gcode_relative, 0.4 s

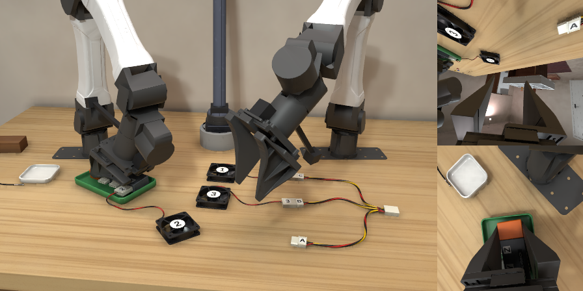R 186 -253 823, -24 -38 -89, -85 53 0, 44. L 389 54 894, 35 -64 -68, 88 48 -1, 60. Camera 1000 4 1240, -91 -1 -41, -1 100 0

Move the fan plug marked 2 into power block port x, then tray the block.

T1 G91 G1 X-0.2 Y-0.5 Z-0.9 A-0.3 B0.3 C0.4 S53.8
